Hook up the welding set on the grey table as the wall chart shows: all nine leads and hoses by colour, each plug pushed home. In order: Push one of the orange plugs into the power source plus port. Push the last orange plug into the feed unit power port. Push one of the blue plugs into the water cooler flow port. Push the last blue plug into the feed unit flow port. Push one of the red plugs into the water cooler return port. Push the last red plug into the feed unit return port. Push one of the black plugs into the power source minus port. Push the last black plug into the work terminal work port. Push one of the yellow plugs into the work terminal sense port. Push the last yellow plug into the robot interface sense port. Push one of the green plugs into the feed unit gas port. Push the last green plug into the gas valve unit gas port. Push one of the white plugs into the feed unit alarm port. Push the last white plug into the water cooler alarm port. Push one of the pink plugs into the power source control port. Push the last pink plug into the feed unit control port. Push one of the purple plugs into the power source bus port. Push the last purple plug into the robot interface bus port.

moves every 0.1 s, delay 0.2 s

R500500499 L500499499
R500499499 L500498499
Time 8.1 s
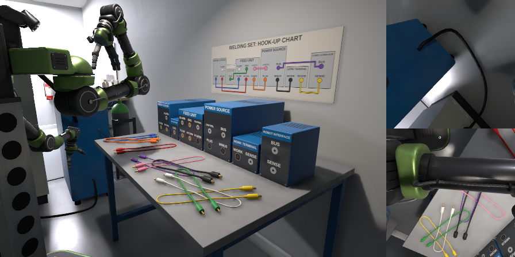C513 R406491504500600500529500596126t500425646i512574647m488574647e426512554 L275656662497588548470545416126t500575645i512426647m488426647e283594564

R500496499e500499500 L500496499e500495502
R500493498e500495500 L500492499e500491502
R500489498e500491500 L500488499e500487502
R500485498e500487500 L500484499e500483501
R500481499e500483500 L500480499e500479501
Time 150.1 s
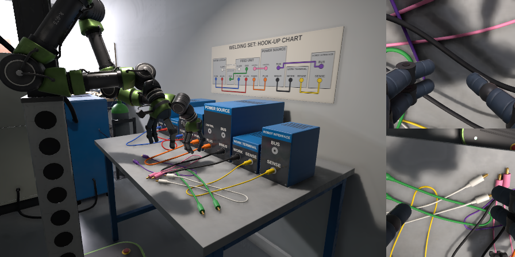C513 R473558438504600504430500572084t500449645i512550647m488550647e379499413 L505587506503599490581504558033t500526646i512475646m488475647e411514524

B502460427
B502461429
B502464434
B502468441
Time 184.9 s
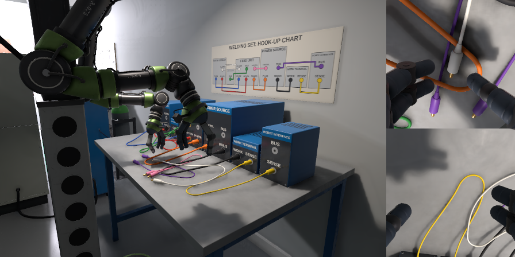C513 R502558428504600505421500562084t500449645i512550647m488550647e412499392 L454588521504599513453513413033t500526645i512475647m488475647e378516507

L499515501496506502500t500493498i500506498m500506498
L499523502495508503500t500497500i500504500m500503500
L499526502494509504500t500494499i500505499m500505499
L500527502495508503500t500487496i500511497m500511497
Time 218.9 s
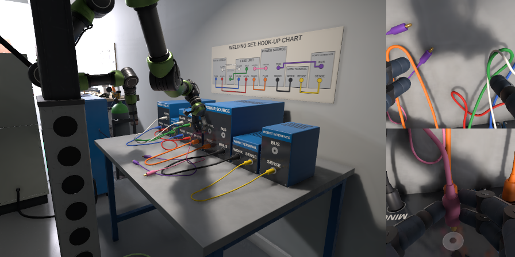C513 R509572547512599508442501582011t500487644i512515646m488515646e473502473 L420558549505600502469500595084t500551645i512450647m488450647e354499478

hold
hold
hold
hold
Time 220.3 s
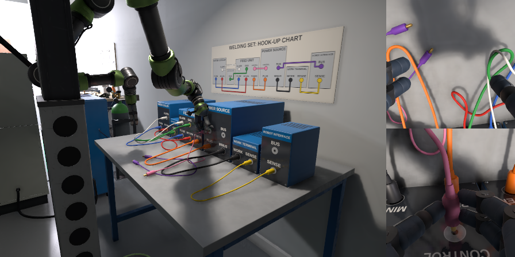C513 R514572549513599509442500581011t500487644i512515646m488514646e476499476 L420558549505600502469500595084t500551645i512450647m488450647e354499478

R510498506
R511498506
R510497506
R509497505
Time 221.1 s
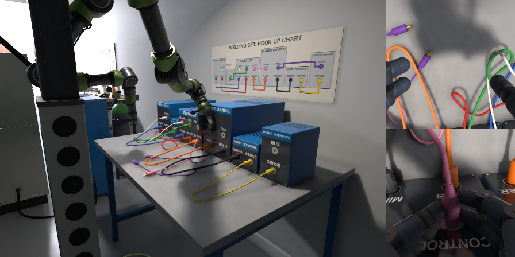C513 R517572551512599509441500581011t500487644i512515646m488514646e478496480 L419558548505600502469500595084t500551645i512450647m488450647e354499478

R503498501
R499498498
R498498497
R497499496
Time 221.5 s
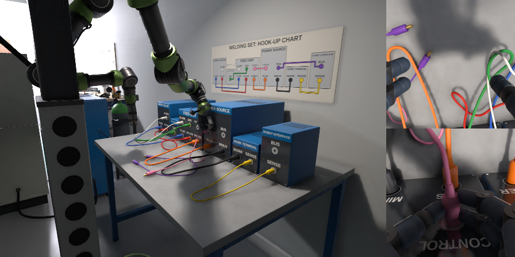C513 R517572551512599509441500581011t500487644i512515646m488514646e477497480 L420558548505600502469500595084t500551645i512450647m488450647e354499478

hold
hold
hold
Rt500511496i500488495m500489495 L504504488500490500500t500491500i500509500m500509500
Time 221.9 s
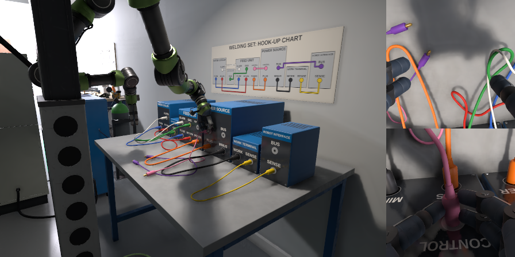C513 R517572551513599510442500581011t500487644i512515646m488514646e477498478 L420558549505600502469500595084t500551645i512450647m488450647e354499478

Rt500501500i500499500m500499500 L510509479500480499500t500488500i500512500m500512500
Rt500499500i500501500m500501500 L515513471500468499500t500488500i500512500m500512500
Rt500497500i500502500m500502500 L516514468501461498500t500488500i500512500m500512500
Rt500497499i500503499m500503499 L516515466500459491500t500488500i500512500m500512500
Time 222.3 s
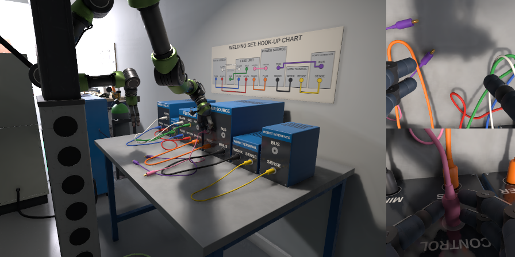C513 R516572551513599510442500581014t500485645i512517647m488516647e477498478 L423561543506600503451501587064t500541645i512460647m488460647e350501490

R498497496t500491500i500508500m500508500 L516515466500460483500t500488500i500512500m500512500
R490486487502498500500t500483500i500516500m500516500 L513514469498462480500t500496499i500503499m500503499
R480474477504496499500t500477501i500522501m500522501 L511513472495463481500t500487497i500510498m500510498
R476469461506493498500t500474500i500526500m500526500 L510511475493462484500t500496499i500503499m500503499
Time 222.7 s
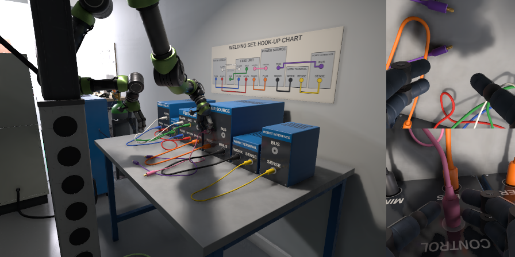C513 R515571550513599510441499581031t500475645i512524646m488524646e476500476 L429566533519598509417511555039t500528645i512472646m488472646e348503505

R478473447508491497500t500481500 L509510476490460487500t500488497i500509498m500509498
R484481434507490497500 L510509478489458490500t500503501i500498501m500498501
R490489428504491498500m500505500 L510509479488458492500t500505502i500498502m500498502
R494494426500493499500t500498500 L510509480488458495500m500497502
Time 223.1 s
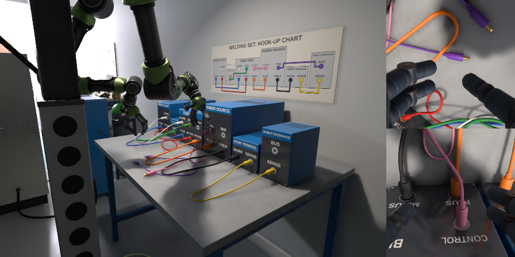C513 R508561534514597519433495574081t500450645i512549647m488548647e469513452 L433570525531594512405530510024t500519643i512478645m488478645e347503507

R495497427497495500500 L510508481488458498500
R496498427495496500500 L511508481488458501500
R496498427494497501500 L511509481487457505500
R496498427494498502500 L513510479488457508500
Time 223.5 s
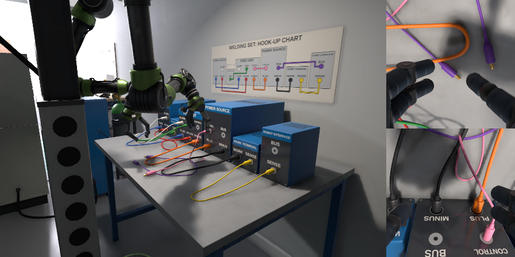C513 R506560509513597519428496569084t500449645i512550646m488550647e463518428 L436573518528595515415532458034t500526646i512475647m488475647e351505506

R496498428493499504500 L514511477488456513500
R496498428493500504500 L516512475490457517500
R496498428492500505500 L517512473492458520500
R496498428493499504500 L517513472494458518500
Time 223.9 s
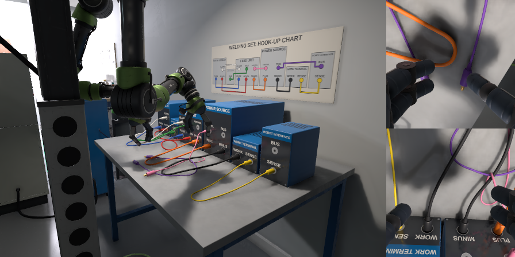C513 R505559483509599512427498568084t500449645i512550646m488550647e457517409 L441577510508599511446514417034t500526646i512475647m488475647e361510507

R496498428495497503500 L516513472496456511500
R495498428497496501500 L515515471498454505500
R495498428498495500500 L515515470500453502500
R495498432499496500500 L514516470500454500500
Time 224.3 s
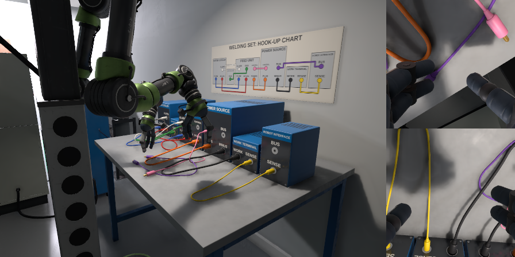C513 R504559458504600507425499566084t500449645i512550646m488550647e444512392 L447582501487599504494503400034t500526646i512475647m488475647e370514511

R495498439499496500500 L514516472500458500500
R496498450 L513516475500466499500
R497498460499498500500 L512515479500474499500
R499499473 L509511485500484499500
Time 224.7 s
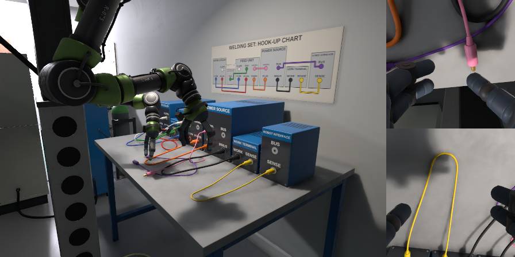C513 R502558436503600506422499562084t500449645i512550646m488550647e422502387 L452588490485599498543505410034t500526646i512475647m488475647e369513515

L505506492500492499500
R500500495499500499500
L501501500500499499500
hold
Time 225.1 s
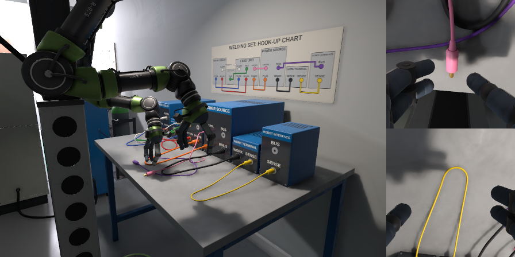C513 R502558429503600505421499562084t500449645i512550646m488550647e413499392 L454590486486599495555504417034t500526646i512475647m488475647e370514517

hold
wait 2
L499500501
hold
hold
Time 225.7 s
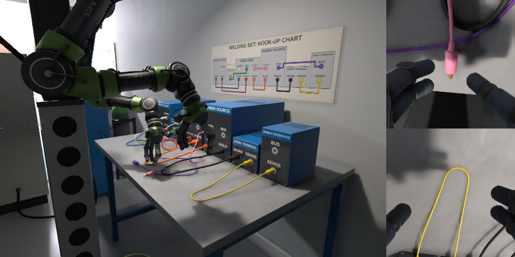C513 R502558429504600505421500562084t500449645i512550646m488550647e413499391 L454591486486599495556504417034t500526646i512475647m488475647e370514517

hold
L499509500501498498500t500496500i500504500m500504500
L497519499502496497500t500494498i500506498m500505498
L496526499502495497500t500497500i500503500m500503500
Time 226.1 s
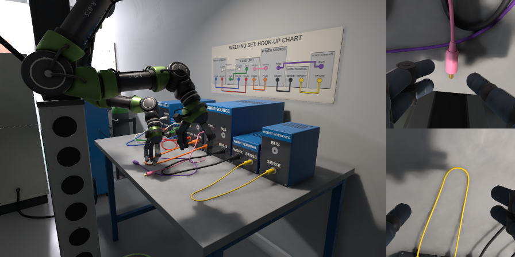C513 R502558429504600505421500562084t500449645i512550646m488550647e413499391 L454591486487599496556504417032t500525646i512476647m488476647e370513517

L497527499502496497500t500494498i500506498m500505498
L499525500t500501501i500499501m500499501
L499520500i500499501m500500501
L500512500i500498501
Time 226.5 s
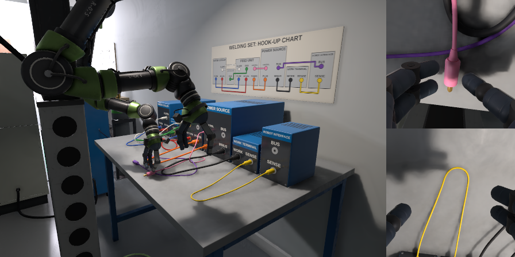C513 R502558429504600505421500562084t500449645i512550646m488550647e413499391 L453600486490599498560504420022t500520644i512481646m488480646e370513519

L500506500
hold
hold
hold
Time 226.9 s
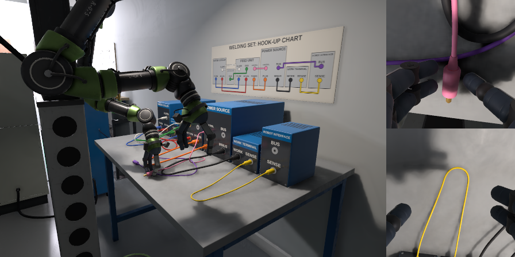C513 R502558429504600505421500562084t500449645i512550646m488550647e413499391 L453603486490600498561504421026t500522646i512479646m488479647e370514519

Lt500495500i500504501m500506500
hold
Lt500495500i500501501m500506500
Lt500495500i500499500m500506500
Lt500495500m500506500
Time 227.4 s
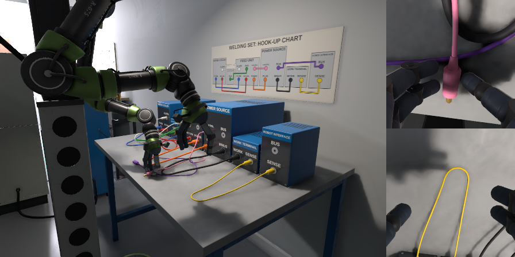C513 R502558429504600505421500562084t500449645i512550646m488550647e413499391 L453603486490600498561504421019t500518646i512480647m488484647e370514519

Lt500494498i500505499m500505498
Lt500484493i500515496m500514494
Lt500475487i500522493m500521490
Lt500475486i500522492m500524489
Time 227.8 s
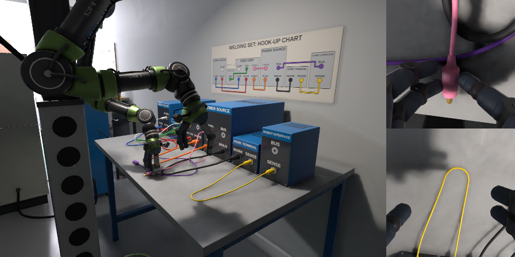C513 R502558429504600505421500562084t500449645i512550646m488550647e413499391 L453603486490600498561504421015t500515646i512479646m488486648e371514519

hold
hold
hold
hold
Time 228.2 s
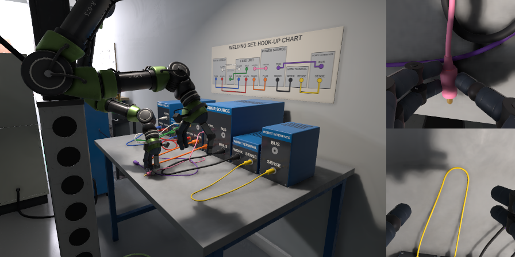C513 R502558429504600505421500562084t500449645i512550646m488550647e414499391 L453603486491600498561504420010t500512644i512483645m488486647e371514519

hold
L495486497499502500500
L490470494499505500500
L483453491499512500500
L477444491500519500500t500479489i500518493m500522490
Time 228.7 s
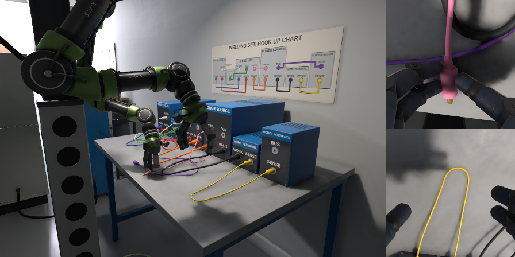C513 R502558429503600505421500562084t500449645i512550646m488550647e413499391 L452599485491600498559504419010t500512644i512484646m488486647e368513520

L473440492500526501500t500478488i500519492
L472440495499531501500t500477487i500520492m500523489
L475441502499535501500
L480444511499537501500
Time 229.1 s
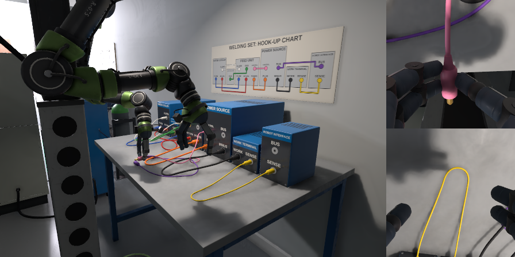C513 R502558429504600505421500562084t500449645i512550646m488550647e414499391 L443579483491600500534503406010t500512644i512484646m488486647e361510524

L493455526500539502500
L505466538500539500500
L515477547501534491500
L520486552502529480500
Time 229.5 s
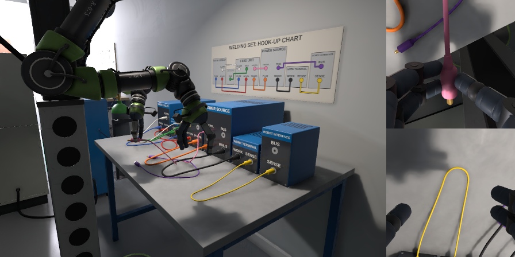C513 R502558429504600505421500562084t500449645i512550646m488550647e414499391 L440563490492600504490503401010t500512644i512483646m488486647e361510518

L521492552507528474500
L520494549512529473500
L519496543517532477500
L518498538520534482500
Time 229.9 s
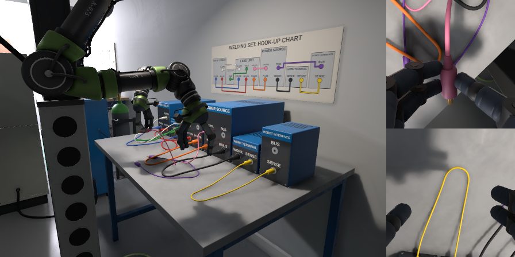C513 R502558429503600505421500562084t500449645i512550646m488550647e413499391 L447559507520598508458516410010t500512644i512483646m488486647e358509507

L518500533522535488500
L516500530522534492500
L515501527522533496500
L513501524521531499500
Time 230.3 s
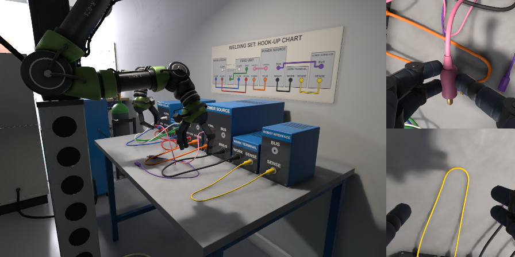C513 R502558429504600505421500562084t500449645i512550646m488550647e413499391 L454558520542589517432543441010t500512644i512483646m488486647e358509505

L513501522520530501500
L513501521519529503500
L513501521518528505500t500480489i500518492m500522490
L513501522518528508500t500479489i500519492
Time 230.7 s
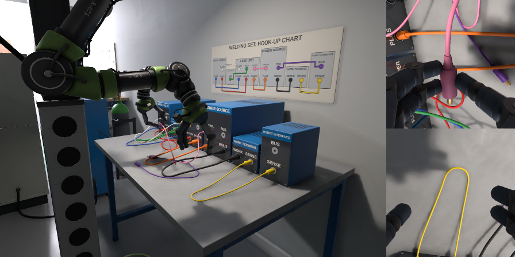C513 R502558429504600505421500562084t500449645i512550646m488550647e413499391 L458558528549584520417553481010t500512644i512483646m488486647e361510506

L515501524518529511500t500477488i500520491m500524489
L517501527518531513500
L520502531516532517500
L523503535514532521500
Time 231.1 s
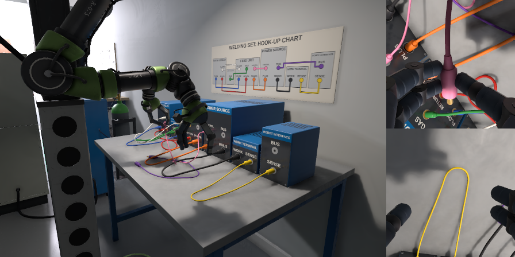C513 R502558429504600505421500562084t500449645i512550646m488550647e413499391 L463559536547586521412543522010t500512644i512484646m488486647e368513508

L529505541510531525500
L534508544506529527500
L539514545501526527500
R500500500 L542519543497523524500
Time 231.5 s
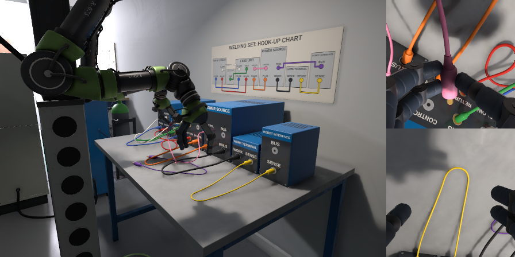C513 R502558429504600505421500562084t500449645i512550646m488550647e413499391 L472561550530594517420514559010t500512644i512483646m488486647e387517510

L541521539497521516500
L538520533499519508500
L532517526500513502500
L526513519
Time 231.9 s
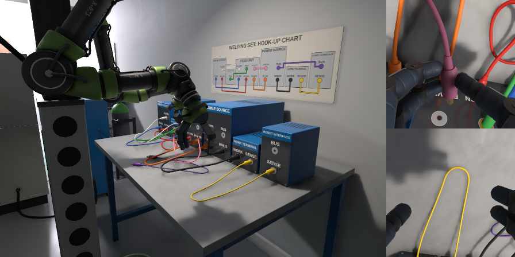C513 R503558429503600505421500562084t500449645i512550646m488550647e413499391 L487568564511599509437500578010t500512644i512483646m488486647e410517516

L516508511
hold
Lt500480490i500519493m500522490
Lt500485493i500514494m500517492
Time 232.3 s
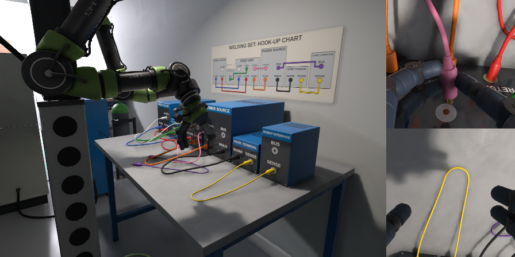C513 R502558429503600505421500562084t500449645i512550646m488550647e413499391 L494572569511599508442500581010t500512644i512483646m488486647e417516519

hold
L499499500500501500500
Lt500484493i500514495m500517493
hold
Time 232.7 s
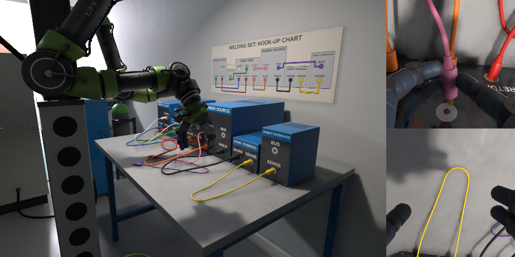C513 R502558429503600505421500562084t500449645i512550646m488550647e413499391 L494572569512599508442500581011t500513644i512483646m488486647e417516519

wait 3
L499499499
hold
hold
L500499500500502500500
L502499502499504501500
L503499503499506502500
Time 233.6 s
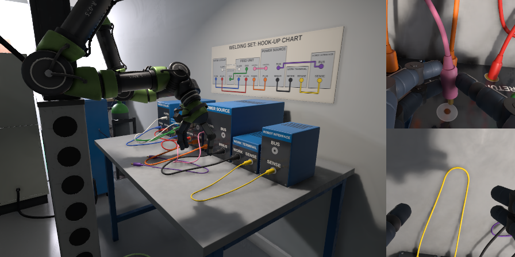C513 R502558429503600505421500562084t500449645i512550646m488550647e413499391 L494572569512599508442500582011t500513644i512483646m488486647e417516519

L503499504499507502500
L503499504499507502500
L503499504499507502500
L505499505499505501500
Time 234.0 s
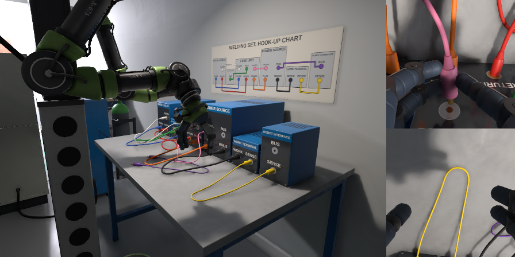C513 R502558429503600505421500562084t500449645i512550646m488550647e413499391 L495572570510599506448500586011t500513644i512483646m488486647e418516520

L506499506499504501500
L508499506
L509499507
L509498506
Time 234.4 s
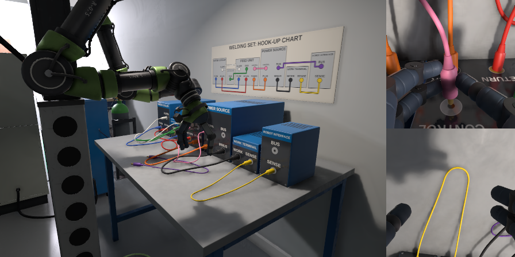C513 R502558429503600505421500562084t500449645i512550646m488550647e413499391 L497572571509600504453500589011t500513644i512483646m488486647e421515521

L509498506t500483492i500516494m500518492
L509498507t500480490i500518492m500520491
L509498507t500478489i500520492m500522490
L509497506t500477488i500521491m500523489
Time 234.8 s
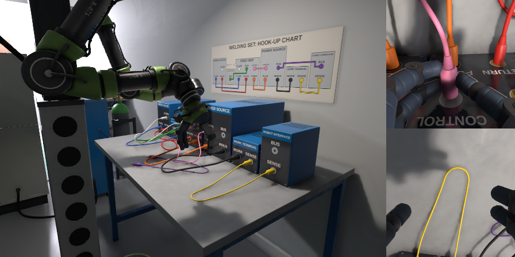C513 R502558429503600505421500562084t500449645i512550646m488550647e413499391 L499572573508600504454500589011t500513644i512483646m488486647e424514523

L508497506
L507498505
hold
hold
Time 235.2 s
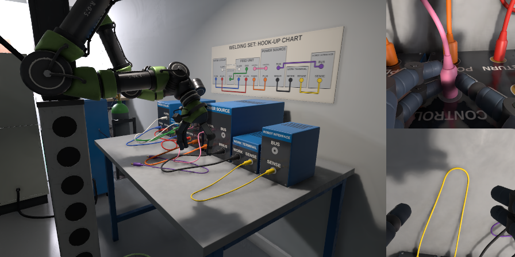C513 R502558429504600505421500562084t500449645i512550646m488550647e413499391 L500572574507600504454500589010t500512644i512483646m488486647e425514524

L506498504
L502498502
L499498499
L497499498
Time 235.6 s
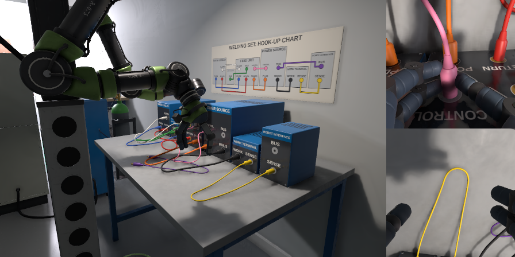C513 R502558429504600505421500562084t500449645i512550646m488550647e413499391 L500572574507600504454500589010t500512644i512483646m488486647e425514523

L496499497
hold
Lt500479490i500519492m500521491
Lt500478489m500522490
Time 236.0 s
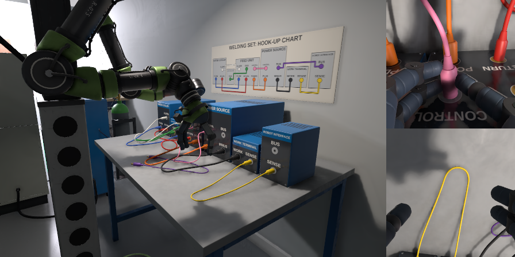C513 R503558429503600505421500562084t500449645i512550646m488550647e413499391 L500572574509600504454500589010t500512644i512484646m488486647e424514523

Lt500477488i500521491
hold
hold
L499499499500500500500
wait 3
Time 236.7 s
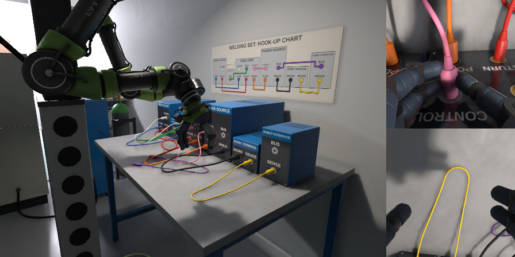C513 R502558429503600505421500562084t500449645i512550646m488550647e413499391 L500572574509600505454500589010t500512644i512484646m488486647e424514523

L499499499
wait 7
Lt500481491i500517493m500518492
L498499499t500493497i500507498m500507498
L497499498t500501500i500499500m500499500
Lt500502500i500498500m500498500
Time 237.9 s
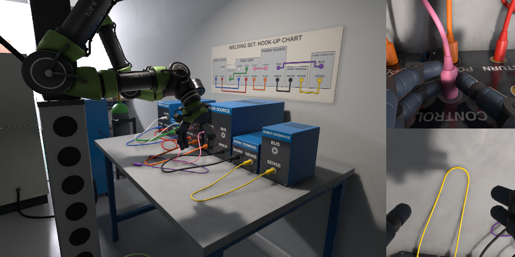C513 R502558429503600505421500562084t500449645i512550646m488550647e413499391 L500572574509600505454500589011t500513644i512484646m488486647e424514523

Lt500503500i500497500m500497500
Lt500503500i500496500m500496500
Lt500509500i500493500m500490499
Lt500509501i500495500m500492499
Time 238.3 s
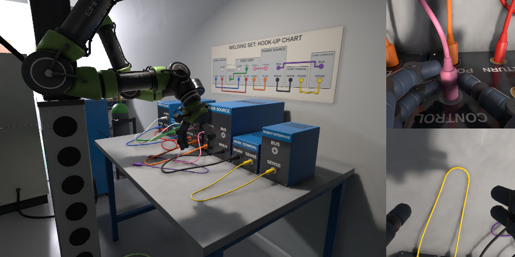C513 R502558429503600505421500562084t500449645i512550646m488550647e413499391 L500572573509600504454500589018t500516644i512480646m488483648e423514522

hold
hold
hold
Lt500501500
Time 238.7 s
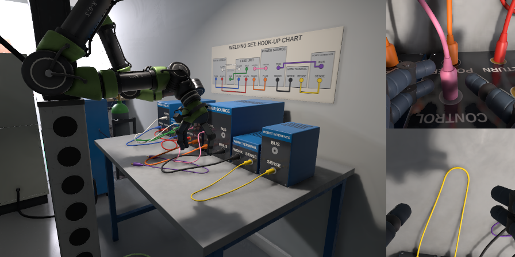C513 R502558429503600505421500562084t500449645i512550646m488550647e413499391 L500572574509600504454500589033t500525645i512476646m488475647e423514522

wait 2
L498498499
L490490494
L480480487500499500500
L469478479499491500500
L461484474499480499500
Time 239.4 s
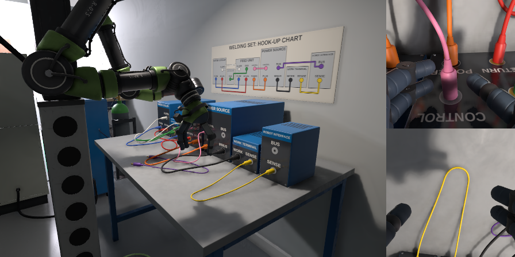C513 R502558429503600505421500562084t500449645i512550646m488550647e413499391 L497569572509600505454500589033t500526645i512476646m488475647e420515521

L457495473499471495500
L458506474500465490500
L460513476500462485500
L463517479499461481500
